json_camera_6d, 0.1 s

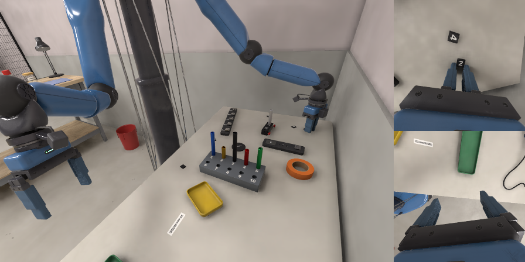R -292 142 391, 23 92 32, -23 37 -90, 94. L 537 -11 835, 10 85 52, 87 -33 38, 17. Base. Camera 486, -9 -85 -52
{"right": {"position": [-0.292, 0.142, 0.391], "rotation": [0.947, -0.131, -0.294, -0.228, 0.370, -0.900], "gripper": 0.094}, "left": {"position": [0.537, -0.011, 0.835], "rotation": [-0.490, -0.411, 0.769, 0.866, -0.327, 0.377], "gripper": 0.017}, "base": [0.000, 0.000, 0.000]}

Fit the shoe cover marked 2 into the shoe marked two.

{"right": {"position": [-0.292, 0.142, 0.391], "rotation": [0.947, -0.131, -0.294, -0.228, 0.370, -0.901], "gripper": 0.094}, "left": {"position": [0.537, -0.010, 0.835], "rotation": [-0.490, -0.410, 0.769, 0.866, -0.328, 0.377], "gripper": 0.000}, "base": [0.000, 0.000, 0.000]}
